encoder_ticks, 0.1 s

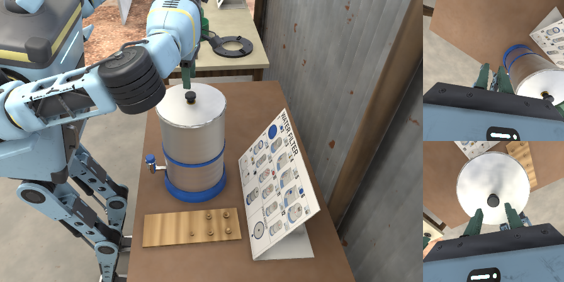R joints 120 12 -92 91 -72 91 92, 428 0 445, -1 0 -100, -24 -97 0, 48. L joints 126 51 -101 112 106 -91 -96, 418 246 432, 0 0 -100, 43 -90 0, 20. Torso joints 496. Base. Camera 461 -796 962, 3 72 -69, 100 -5 -1
3418,2189,997,3081,1223,3086,3094,48,3484,2633,894,3319,3255,1007,961,20,496,0,0,2048

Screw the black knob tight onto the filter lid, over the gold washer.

3420,2187,1021,3069,1225,3114,2939,48,3484,2633,894,3320,3255,1007,961,20,496,0,0,2048
